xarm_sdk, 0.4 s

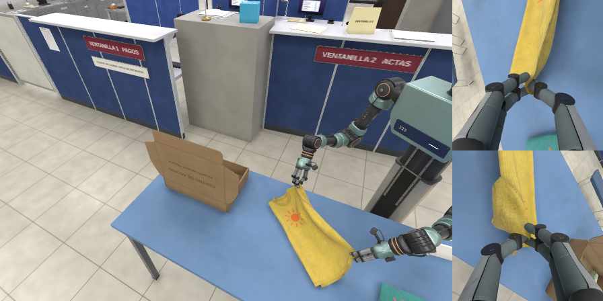R 558 -192 167, 49 38 -79, 86 -10 49, 0, tips 0 -6 145, 12 3 147, -12 0 145. L 566 207 148, 50 -37 -78, -86 -11 -50, 0, tips 0 8 146, 12 -4 148, -12 -1 146. Base. Camera 1208 374 1122, -30 -68 -67, -91 42 -2
right.set_servo_cartesian([557.7, -191.8, 167.3, 147.9, -22.0, 96.6])
right.set_gripper_position(0)
right.move_thumb(0.0, -6.2, 145.4)
right.move_index(11.5, 2.6, 147.5)
right.move_middle(-11.5, 0.5, 145.4)
left.set_servo_cartesian([566.3, 206.6, 148.0, -147.7, -21.8, -96.0])
left.set_gripper_position(0)
left.move_thumb(0.0, 7.7, 145.9)
left.move_index(11.5, -4.3, 147.9)
left.move_middle(-11.5, -0.7, 146.0)
base.move(0.0, 0.0, 0.0)

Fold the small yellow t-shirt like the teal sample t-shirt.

right.set_servo_cartesian([532.7, -192.2, 145.0, 149.1, -21.3, 96.2])
right.set_gripper_position(1)
right.move_thumb(0.0, 25.5, 124.0)
right.move_index(11.5, -24.2, 130.5)
right.move_middle(-11.5, -22.5, 131.5)
left.set_servo_cartesian([543.1, 205.9, 127.6, -149.3, -21.2, -95.3])
left.move_thumb(0.0, -24.2, 124.9)
left.move_index(11.5, 24.7, 131.0)
left.move_middle(-11.5, 21.4, 131.9)
